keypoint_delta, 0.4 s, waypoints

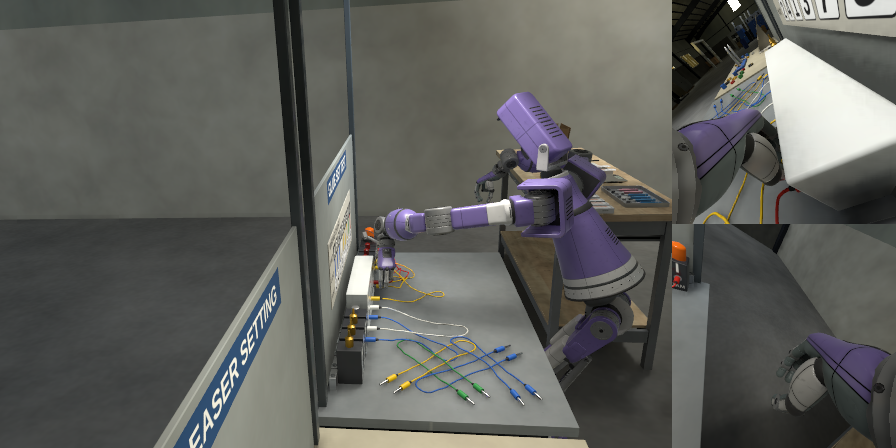R 639 674 2255, 0 100 0, -67 0 74, 26, tips 15 26 124, 24 67 125, 6 67 125, -10 40 66. L 133 839 1761, -5 100 1, 0 -1 100, 8, tips 14 -36 124, 23 -59 125, 6 -58 125, -11 -43 56. Base. Camera 899, -2 32 95, 100 5 0

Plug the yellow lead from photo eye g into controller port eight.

R500500500503500497497500503t500500500m500500500r500500500 L495500501500500493500500508t504472487i498516493m499514493r500500500 B500500500
